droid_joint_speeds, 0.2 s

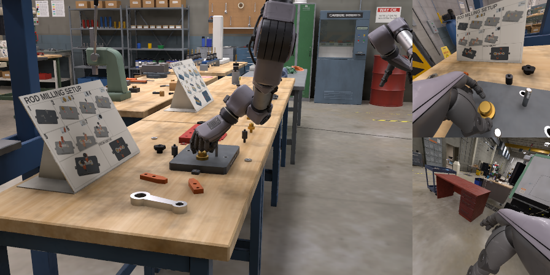R joints -6 2 123 141 96 -95, 419 -300 241, 34 -7 -94, -2 -100 7, 96, tips 15 -12 123, 26 105 124, 5 106 125, -16 106 122, -40 102 103. L joints -44 12 95 -38 -61 152, 119 462 56, 35 13 -93, 41 -91 2, 26, tips 15 -18 124, 23 -75 126, 5 -43 74, -11 -40 66, -27 -37 59. Torso joints 737. Base. Camera -1193 472 440, 97 -1 -25, -1 -100 0

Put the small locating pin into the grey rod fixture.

[0.00, 0.00, 0.00, 0.00, 0.00, 0.00, 0.00, 0.000, 0.000, 0.000, 0.000, 0.000, 0.000, 0.000, 0.000, 0.000, 0.000, 0.000, 0.000, 0.000, 0.000, 0.000, -0.19, 0.07, 0.49, 0.11, -0.29, -0.21, 0.73, 0.000, 0.000, 0.000, 0.000, 0.000, 0.000, 0.000, 0.000, 0.000, 0.000, 0.000, 0.000, 0.000, 0.000, 0.000, 0.000, 0.000, 0.000, 0.00]
